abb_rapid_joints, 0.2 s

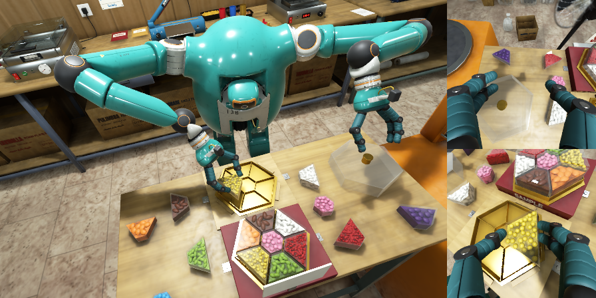R joints 109 72 -109 135 -137 32 -18, 431 -83 90, 44 51 -74, 69 -72 -9, 50, tips 0 -34 145, 12 34 147, -12 33 147. L joints 52 91 -24 139 -115 85 -16, 445 321 199, 64 12 -76, 18 -98 0, 79, tips 0 49 145, 12 -48 146, -12 -48 146. Torso joints 468. Camera 858 -94 683, -69 0 -72, 9 99 -9
T_ROB_R: MoveAbsJ [108.8,72.3,-109.0,134.6,-137.5,31.7,-17.7], vmax, fine, tool0;
T_ROB_R: g_MoveTo 50.1;
T_ROB_R: Set_thumb [0.0,-33.6,145.1];
T_ROB_R: Set_index [11.5,33.8,146.5];
T_ROB_R: Set_middle [-11.5,33.5,146.5];
T_ROB_L: MoveAbsJ [52.3,91.2,-23.6,138.8,-115.3,84.7,-15.8], vmax, fine, tool0;
T_ROB_L: g_MoveTo 79.4;
T_ROB_L: Set_thumb [0.0,48.9,145.3];
T_ROB_L: Set_index [11.5,-47.6,146.3];
T_ROB_L: Set_middle [-11.5,-47.6,146.3];
Set_torso [468.1];

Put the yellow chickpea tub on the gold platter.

T_ROB_R: MoveAbsJ [108.9,72.2,-109.5,134.1,-137.0,30.3,-19.2], vmax, fine, tool0;
T_ROB_R: g_MoveTo 35.4;
T_ROB_R: Set_thumb [0.0,-24.9,143.5];
T_ROB_R: Set_index [11.5,27.3,145.7];
T_ROB_R: Set_middle [-11.5,26.6,145.5];
T_ROB_L: MoveAbsJ [52.3,91.3,-23.5,138.8,-115.2,84.7,-15.8], vmax, fine, tool0;
T_ROB_L: g_MoveTo 79.8;
T_ROB_L: Set_thumb [0.0,49.2,145.2];
T_ROB_L: Set_index [11.5,-47.7,146.3];
T_ROB_L: Set_middle [-11.5,-47.7,146.3];
